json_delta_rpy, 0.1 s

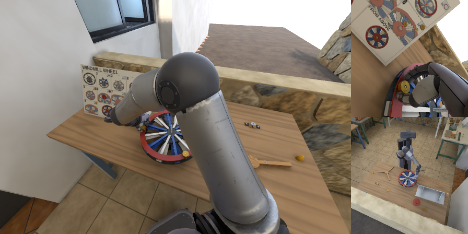R 527 -52 89, 0 0 -100, 72 -70 0, 31, tips 12 17 104, 20 61 105, 6 61 105, -8 34 55. Base. Head -26 46. Camera 123 -35 540, 63 -30 -72, -43 -90 0

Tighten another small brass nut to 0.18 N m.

{"arm": {"position": {"x": -0.1, "y": 0.2, "z": -0.5}, "rotation": {"roll": 0.0, "pitch": 0.2, "yaw": 11.0}}}
